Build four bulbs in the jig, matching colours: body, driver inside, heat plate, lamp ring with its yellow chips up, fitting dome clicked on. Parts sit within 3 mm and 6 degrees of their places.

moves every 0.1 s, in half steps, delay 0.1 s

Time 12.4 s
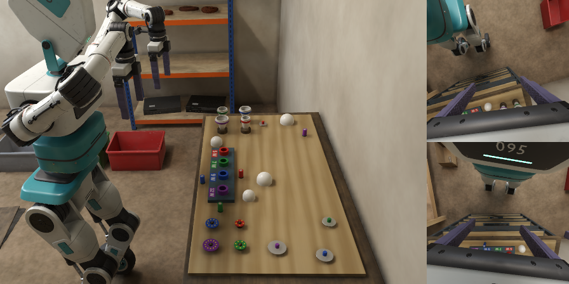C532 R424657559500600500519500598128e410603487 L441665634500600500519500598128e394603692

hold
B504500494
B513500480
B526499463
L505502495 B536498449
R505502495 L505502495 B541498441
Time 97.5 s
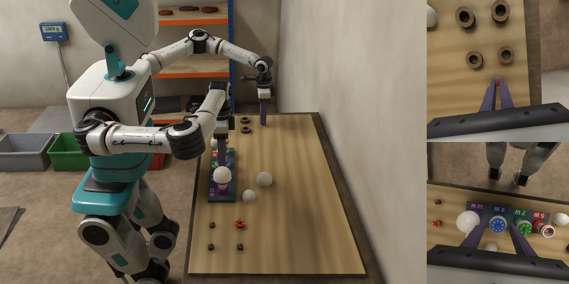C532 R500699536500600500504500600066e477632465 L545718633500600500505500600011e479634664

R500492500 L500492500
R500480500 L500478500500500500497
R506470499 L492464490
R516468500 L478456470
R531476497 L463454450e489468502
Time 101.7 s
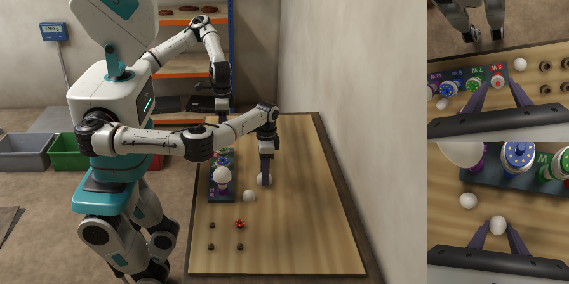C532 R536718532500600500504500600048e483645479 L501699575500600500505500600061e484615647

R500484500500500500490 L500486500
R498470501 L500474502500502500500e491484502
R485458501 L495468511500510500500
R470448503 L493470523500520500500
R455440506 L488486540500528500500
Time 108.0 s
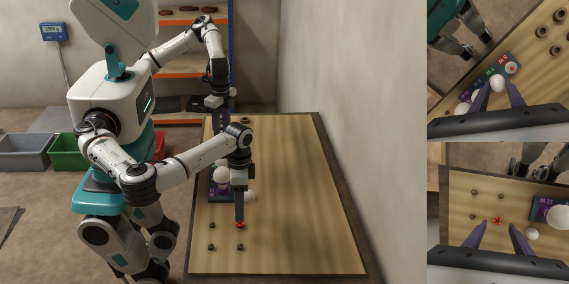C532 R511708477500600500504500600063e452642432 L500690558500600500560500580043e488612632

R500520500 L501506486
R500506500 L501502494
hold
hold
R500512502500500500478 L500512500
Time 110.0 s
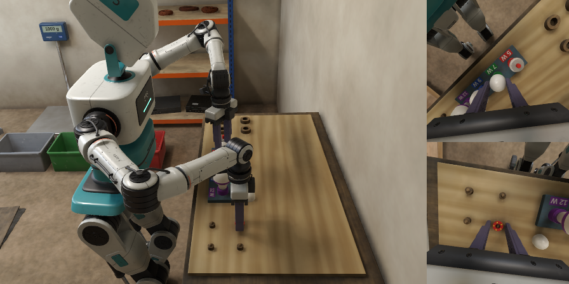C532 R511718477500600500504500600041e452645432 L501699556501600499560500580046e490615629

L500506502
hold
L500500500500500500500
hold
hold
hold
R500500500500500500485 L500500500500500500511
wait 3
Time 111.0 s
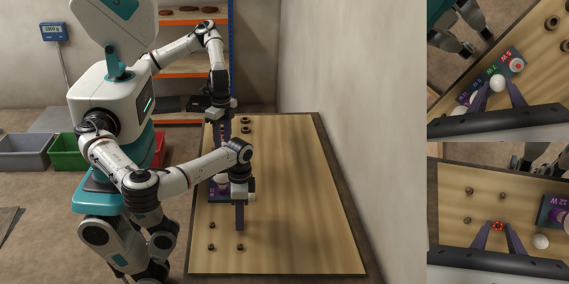C532 R511717477500600500504500600037e452645432 L501699556501600499560500580046e490615630

hold
hold
R500500500
R500476500500500500496 L500482500502500500500
R500446500 L501460502
R499430506 L505456514500496500500
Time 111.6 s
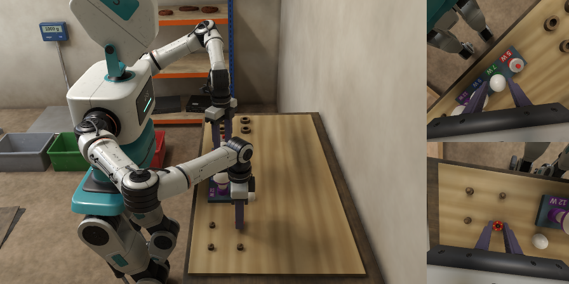C532 R511714477500600500504500600029e452643432 L501696556501600500561500580057e489614630

R498430516 L510464525500492502500
R497430538 L517468539500488502500
R494432560 L523468549500486500500
R492442578 L526470555502484500500
R491454590 L527472558502484500500e480492541
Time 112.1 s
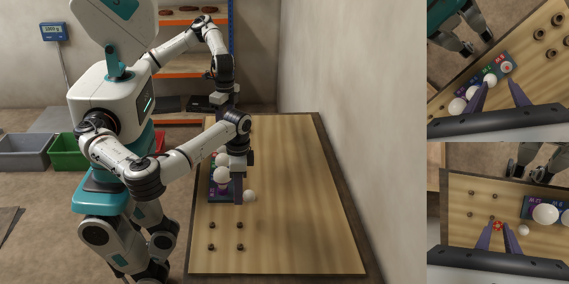C532 R510695487500600500505500600029e458636437 L505686566500600500552500585057e485612640

R491468597500500502500e547472552 L527476558500484500500e478492542
R491476601e546474556 L527478560500484500500e478496540
R490484602e545480560 L529482560502484500500
R491488601 L529482560502484500500
R491494601 L529484560500484500500
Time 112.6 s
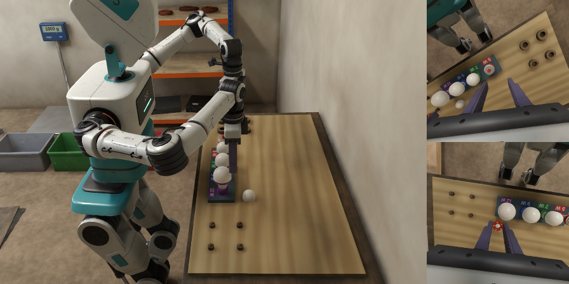C532 R507687514499600499504501600029e471630453 L513680582499600500539500592057e480611651

R490498602 L529486560500484500500
R490502604 L529488560502484500500
R490504602 L528488562502484500500
R491508601 L529490560500484500500
R491510601 L529492560500484500500e484504523
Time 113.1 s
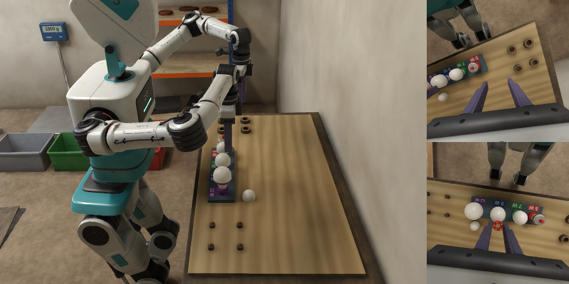C532 R505687543499600499505501600029e480628476 L521676599499600500524500597057e475614659

R491514601 L528496562502484500500e485502519
R491518601 L528498562502484500500
R491520588 L526504555502484499500
R494520570 L523510549500486498500
R494518550 L518512537500490500500
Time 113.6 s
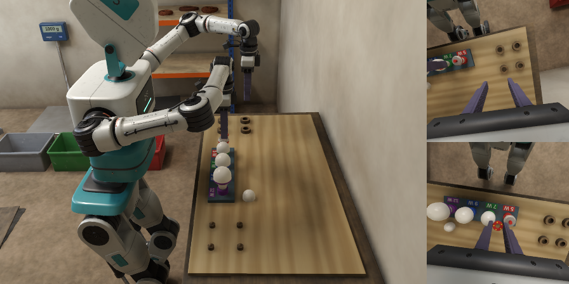C532 R502692569499600498504502600029e483630499 L528676615499600500509500600057e472616664

R496516534 L512514526502492500500
R500510518 L507510512
hold
L500500500
hold
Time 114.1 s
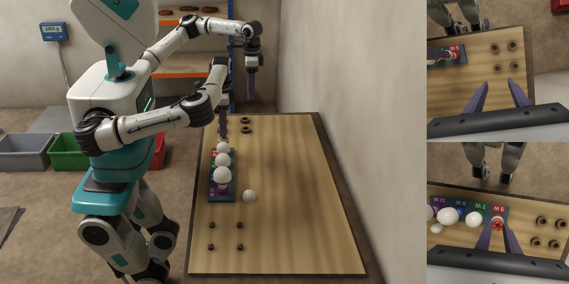C532 R502694575499600499504501600029e483631503 L531678620499600501504499600057e472617665

R500502498
R500506498
R500510498
R500514500
R500516500
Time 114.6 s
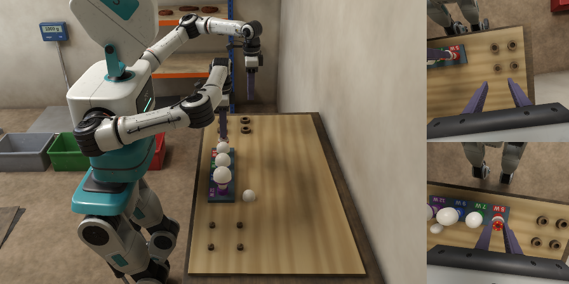C532 R502696575499600499504501600029e483632503 L531678620499600501504499600057e472617665

R500516500
R500514500
R500508500
R500504500
hold
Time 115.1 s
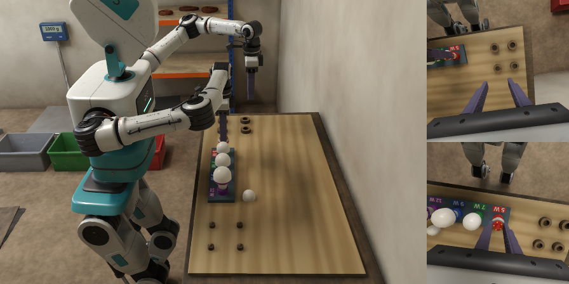C532 R502699575499600499504501600029e484634503 L531678620499600501504499600057e472617665

hold
R498500500500500500525
hold
R500500500
hold
hold
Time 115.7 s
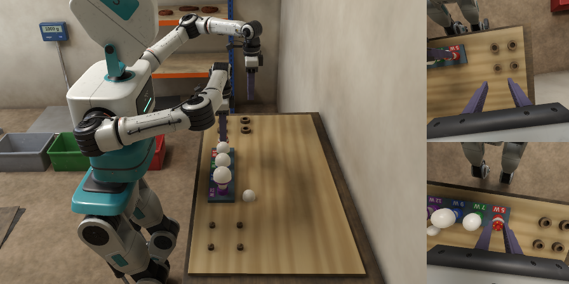C532 R501699575499600499504501600046e484634502 L531678620499600501504499600057e472617665

hold
R500492500
R500472500
R501454494
R507446481
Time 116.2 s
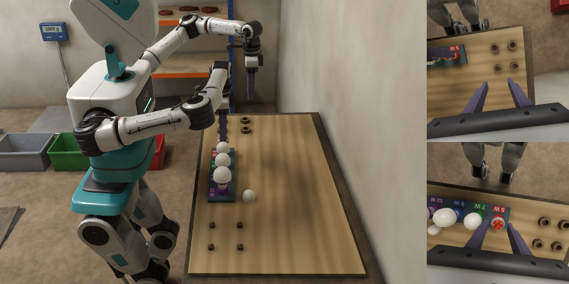C532 R501695575499600499504501600054e483631502 L531678620499600501504499600057e472617665

R512452458e496470466
R521472429
R528494408500500500500
R529510402
R529520402
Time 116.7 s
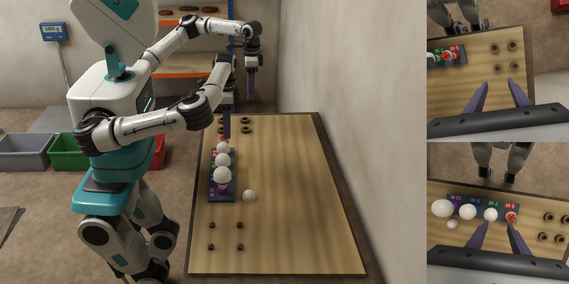C532 R507688557500600500504500600054e482628485 L531678620499600501504499600057e472618665

R529528404
R528534406
R528538408
R528542410
R527544412
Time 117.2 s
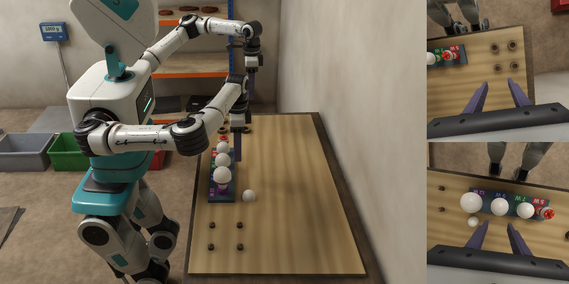C532 R514696531500600500504500600054e478635464 L531678620499600501504499600057e472618665

R524544417
R521540431499500498500
R517536446
R511528463
R507520479500500500500
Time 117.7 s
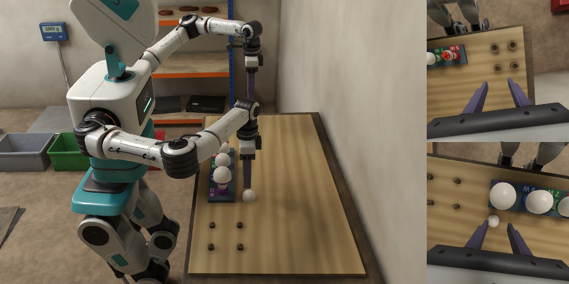C532 R520707512500600499504501600054e473641454 L530678620499600501504499600057e472618665

hold
R500502498
hold
hold
R500514500
R502528500e500504500
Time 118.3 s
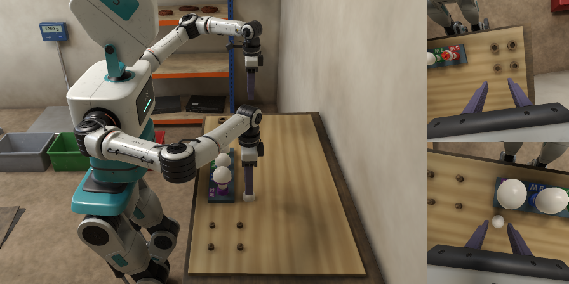C532 R521709511500600500504500600054e472642453 L531678620499600501504499600057e472618665

R502534500
R502528500
R500524502
R500516500
hold
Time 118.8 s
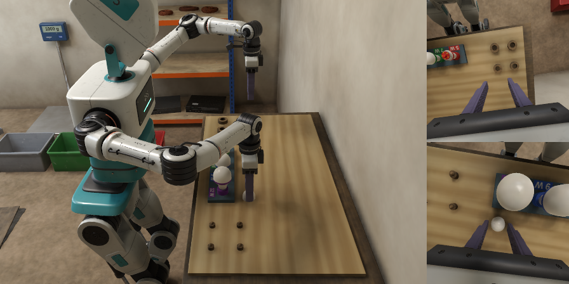C532 R521717511500600499504501600054e473644453 L531678620499600501504499600057e472618665

R500502500
hold
hold
R500500500500500500475
hold
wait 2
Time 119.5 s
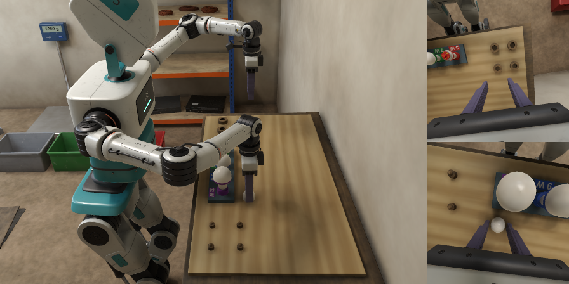C532 R521718511500600499504501600039e473644453 L531678620499600501504499600057e472618665

hold
hold
R500492500
R500478500
R500460502
R497444505
